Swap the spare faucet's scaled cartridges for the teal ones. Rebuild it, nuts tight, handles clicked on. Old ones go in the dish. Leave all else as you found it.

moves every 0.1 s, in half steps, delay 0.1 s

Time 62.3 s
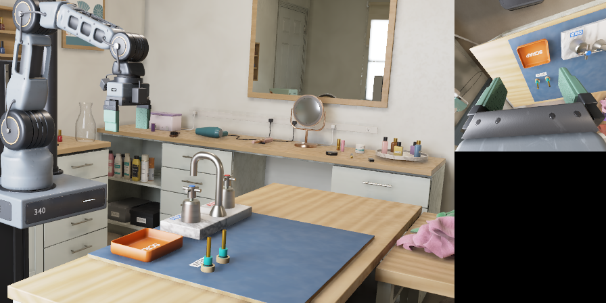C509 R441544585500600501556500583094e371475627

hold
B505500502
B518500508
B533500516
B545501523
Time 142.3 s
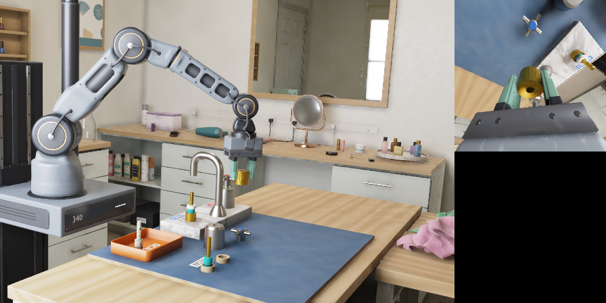C509 R512578623500600500407500462038e435490620

R456492498500464500500
R457496496500464500500
R458498493501462502500
R458498493501462502500
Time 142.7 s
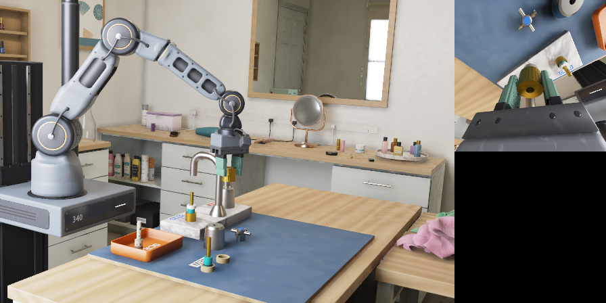C509 R502577622500600500421500438038e427486619

R458498493500464500500
R457498494500464500500
R456498492498462501500
R458498491498464501500
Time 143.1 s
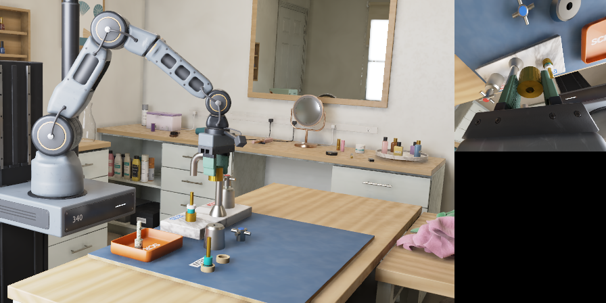C509 R493576621500600500442500419038e420482619

R458500493500464500500
R458504493500464500500
R458506493501464502500
R467514495501466502500
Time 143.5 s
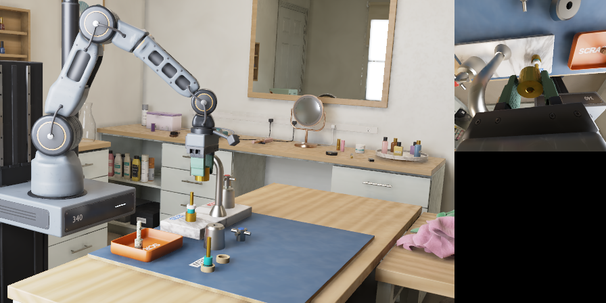C509 R484577619500600500466500406038e414479618

R476518497500472500500
R489512499500484500500
R496504499500494500500
R500500500
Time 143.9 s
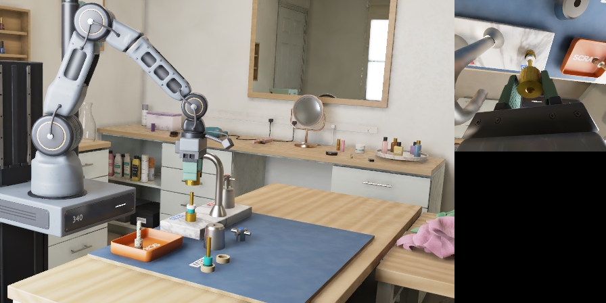C509 R480580619500600500483500401038e413479618

hold
hold
hold
R500520500
R500540500
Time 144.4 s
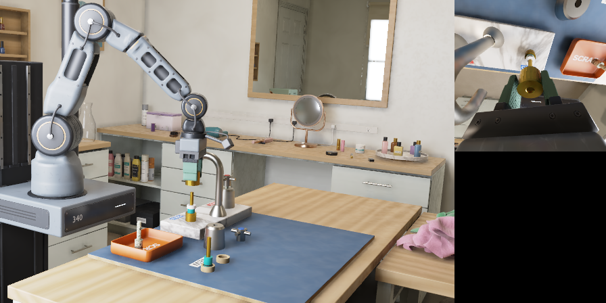C509 R480580619500600500483500401038e414479618

R500558500
R500566500
R500560500
R500546500
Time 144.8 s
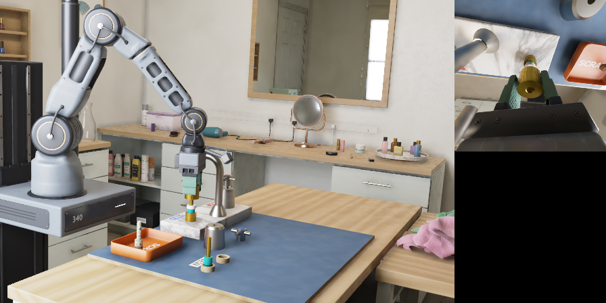C509 R480593619500600500483500401038e422483618

R498538501
R498532501
R500518500
hold
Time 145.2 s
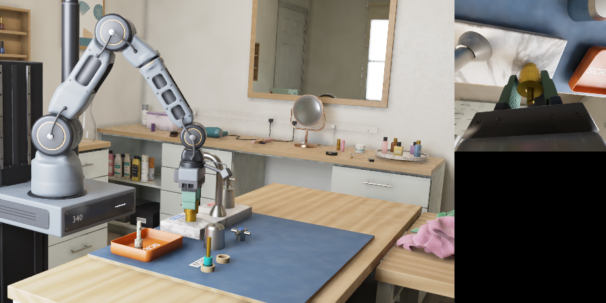C509 R479601619499600500483500401038e427485618

hold
R502502499499546498500
R502502499499592498500
R502502499499610498500
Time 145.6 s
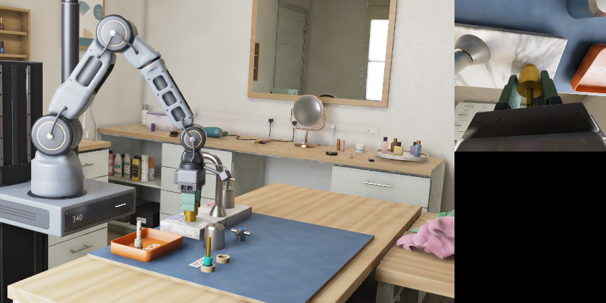C509 R479601619500600500461500408038e427485618

R502502499499614498500
R502502499500612500500
R502502499500612500500
R502502499499612498500
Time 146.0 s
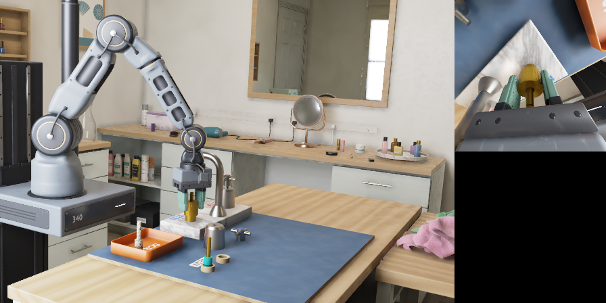C509 R480601619500600500406500466038e427485618

R502502499499614498500
R502502499499614498500
R500502500499614498500
R500502500499612498500
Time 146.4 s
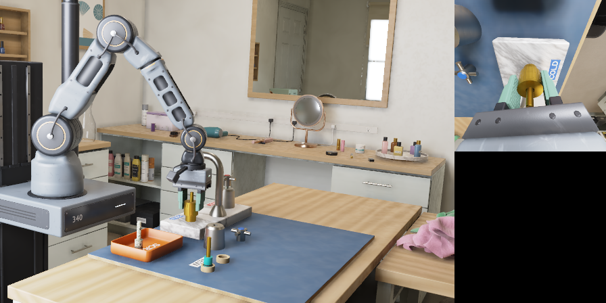C509 R480601619500600500412500547038e427485618

R500502500499614498500
R499502498499614498500
R499502498499614498500
R499502498499614498500
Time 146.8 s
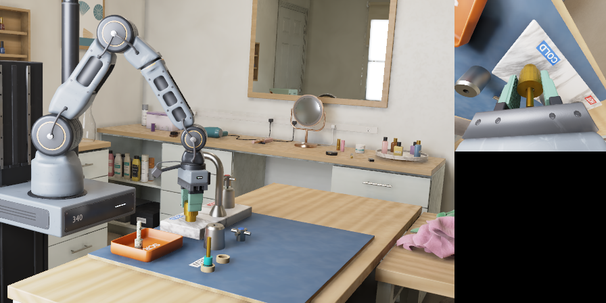C509 R480601619499600500476500597038e427485618

R500502500499612498500
R500502500499614498500
R500502500499604498510
R500502500499568498509
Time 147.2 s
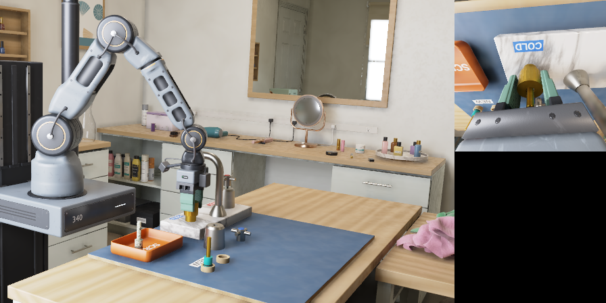C509 R480601619499600500555500583038e427485618

R500502500499520498500
R500502500500464500500
R500500500500422500500
R500498500500404500500
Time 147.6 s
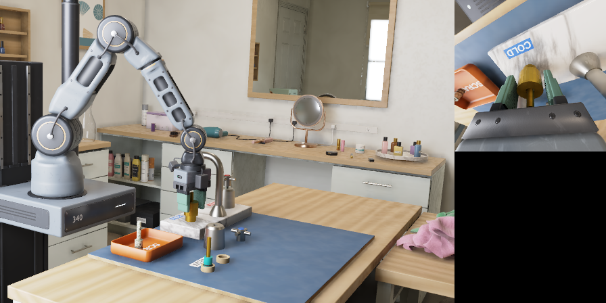C509 R480602619500600500555500584047e428486618

R500498500498400501500
R500498500498400501500
R500500500500398500500
R499500498500398500500
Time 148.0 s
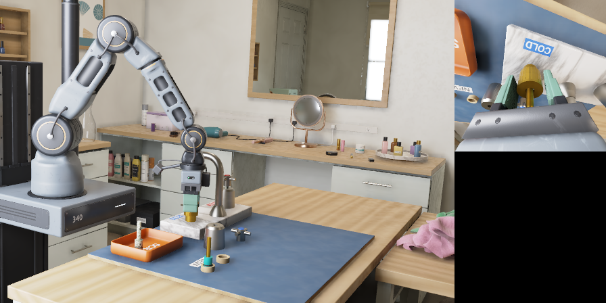C509 R480601619500600500484500599047e427485618

R499500498500398500500
R500498500500400500500
R500498500500400500500
R500500500500400500500
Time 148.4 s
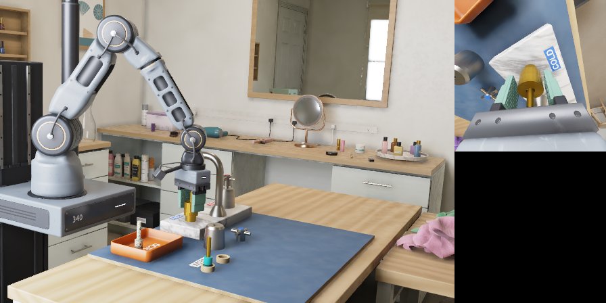C509 R480601619500600500420500560047e427485618

R500500500500400500500
R500500500500398500500
R500500500498400501500
R500500500498400501500
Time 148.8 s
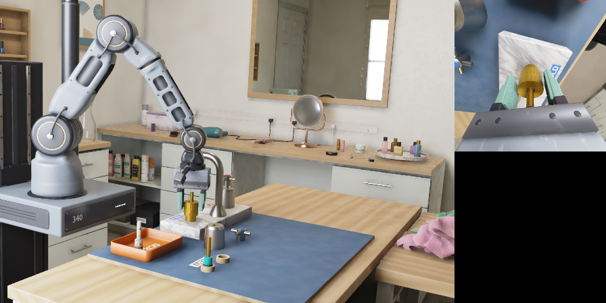C509 R480601618500600500401500489047e427485618

R500498500500400500500
R500498500500398500500
R500500500500398500500
R500500500500400500500
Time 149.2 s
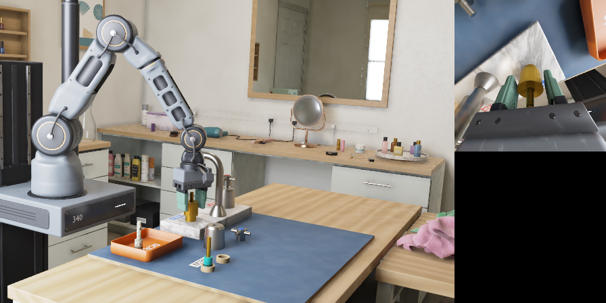C509 R480601619500600500435500424047e427485618

R500500500500406500460
R500500500500440500460
R500500500500484500460
R500500500500542500500
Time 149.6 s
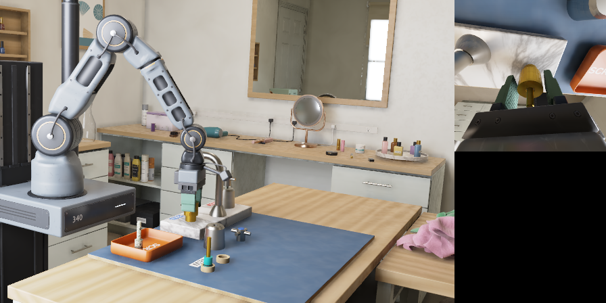C509 R480601619500600500483500401046e427485618

R500500500500588500460
R500500500500608500490
R500500500500612500490
R500500500500612500490
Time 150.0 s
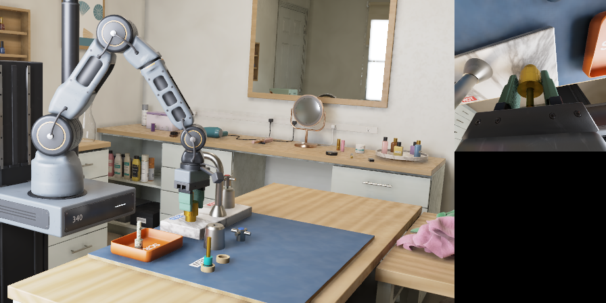C509 R480601619500600500428500430038e427485618

R500500500500614500500
R500500500499614498500
R500500500499612498500
R500500500501610498500
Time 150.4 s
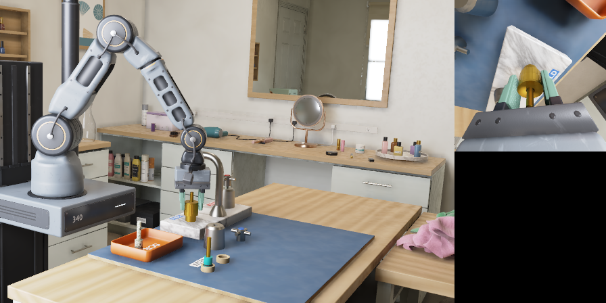C509 R480601618500600500400500507038e427485618

R500500500501610498500
R500500500499612498500
R502500499499612498500
R502500499499612498500
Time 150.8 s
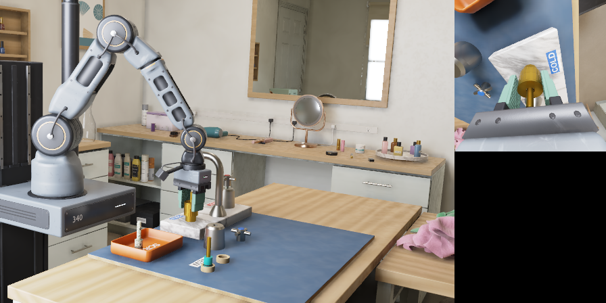C509 R479601619499600500438500579038e427485618

R502500499499610498500
R502500499499610498500
R502500499499612498500
R502500499499612498500
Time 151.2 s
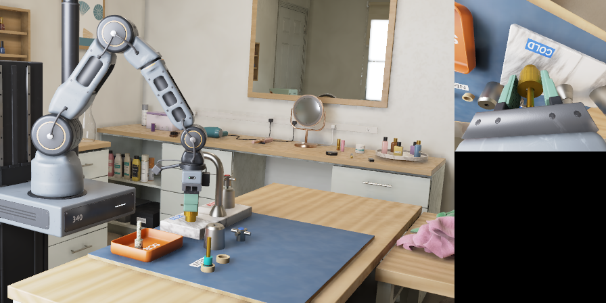C509 R479601619499600500516500599038e427485618

R502500499499606498500
R502500499499566498500
R502500499499524498500
hold
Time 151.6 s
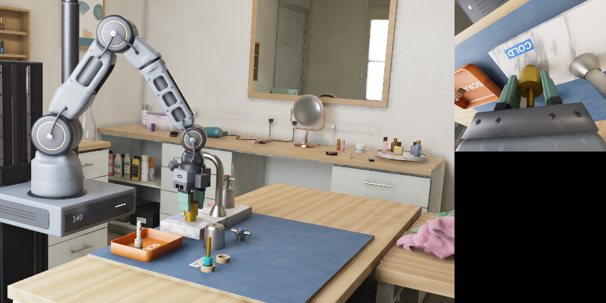C509 R480601619499600501569500572038e427485618

hold
R502500499499500498510
R502500499499494498509
R502500499499454498500
R502500499499410498500
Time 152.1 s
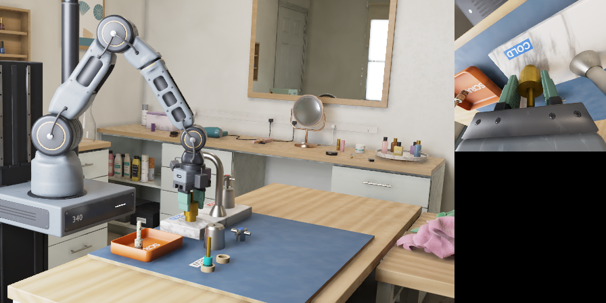C509 R480601619499600501566500575040e427485618

R499500498498390499500
R498500499498388501500
R498500501500390500500
R500500500500388500500
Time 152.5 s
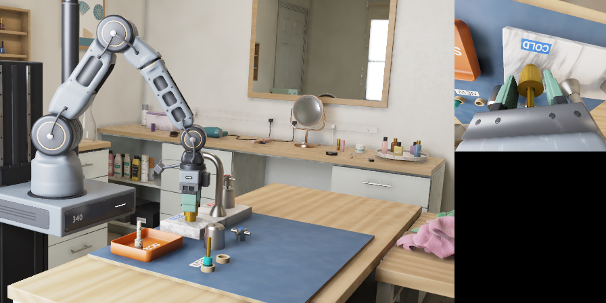C509 R480601618500600500492500600047e427485618

R500500500498388501500
R500500500498390501500
R500500500500388500500
R500500500500388500500
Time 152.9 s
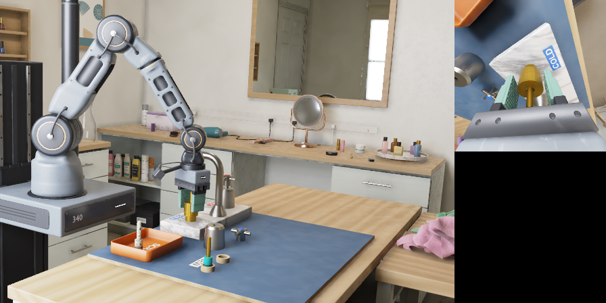C509 R480601619500600500421500561047e427485618

R500500500500390500500
R500500500498388501500
R500500500498388501500
R500498500500388500500
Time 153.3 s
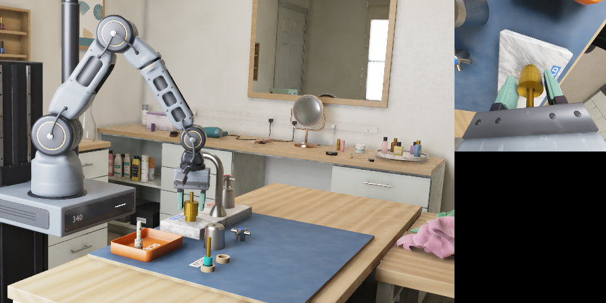C509 R480601619500600500401500483047e427485618

R500498500500388500500
R500500500500388500500
R500500500500388500500
R500500500500396500460
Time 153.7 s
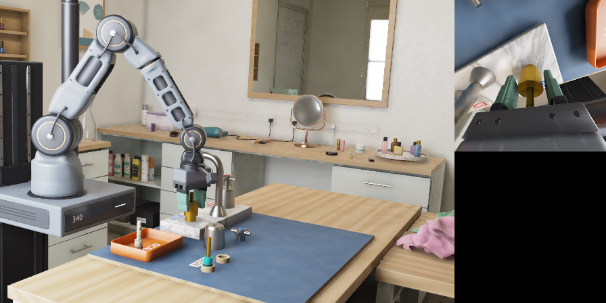C509 R480601619500600500447500415047e427485618

R500500500498434501460
R500500500500482500460
R500500500500542500500
R500500500500588500461
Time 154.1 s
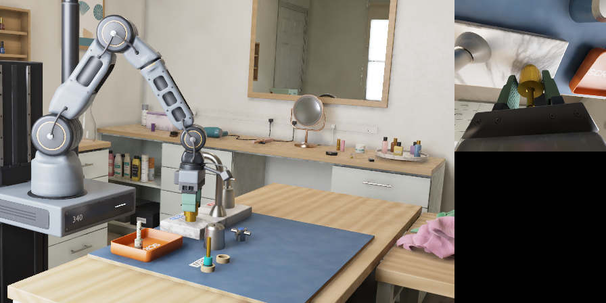C509 R480601619500600500478500402039e427485618

R500500500500608500500
R500500500500612500500
R500500500502612499500
R500500500502612499500
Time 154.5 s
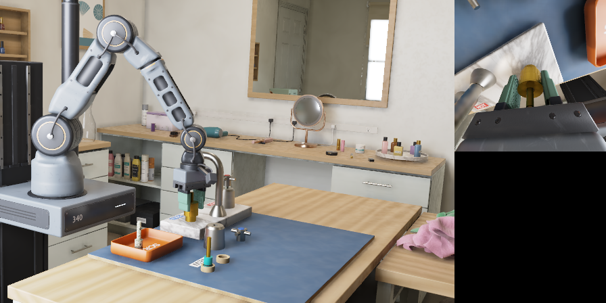C509 R480601618500600500415500447038e427485618

R500500500502614499500
R500500500502614499500
R500500500501612498500
R500500500501612498500
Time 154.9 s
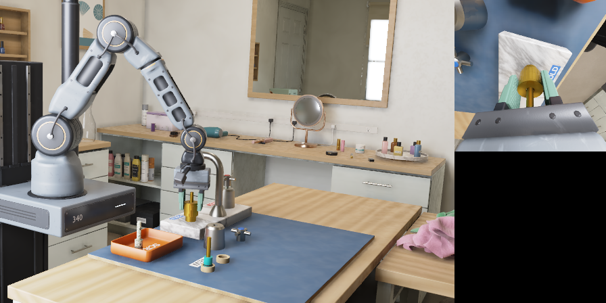C509 R480601618499600500404500527038e427485618

R500500500501612498500
R500500500499612498500
R502500499499612498500
R502500499499610498500
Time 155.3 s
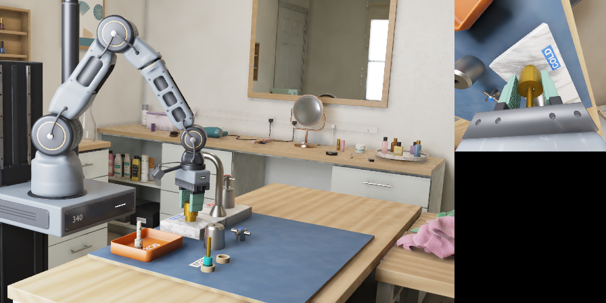C509 R479601619499600500456500590038e427485618

R502500499499612498500
R502500499499604498510
R502500499499566498509
R502500499499516498500
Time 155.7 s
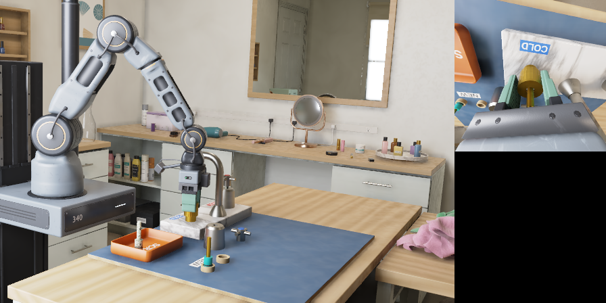C509 R479601619499600500531500595038e427486618

R502500499499458498500
R500500500499412498500
R498500501498392501500
R500500500498390501500
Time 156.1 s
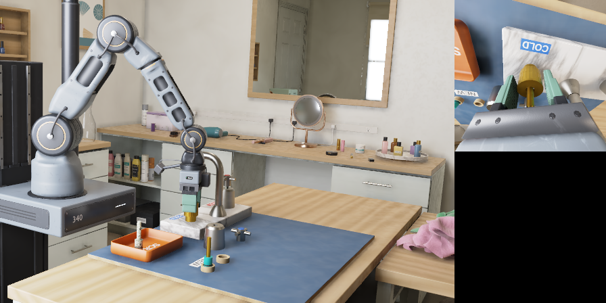C509 R480601619500600500492500600047e427485618

R500500500500388500500
R499500498500388500500
R499500498500388500500
R500500500500388500500
